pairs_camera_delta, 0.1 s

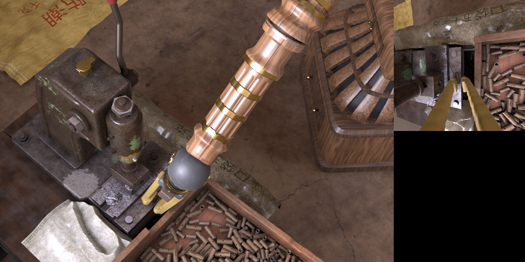R -109 185 1729, -29 32 90, 78 62 3, 15. Camera 2217, 3 -50 -87

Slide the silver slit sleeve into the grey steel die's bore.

position x=+0 y=-1 z=+0 rotation rx=+0.2 ry=-1.2 rz=-1.9 grip=+4
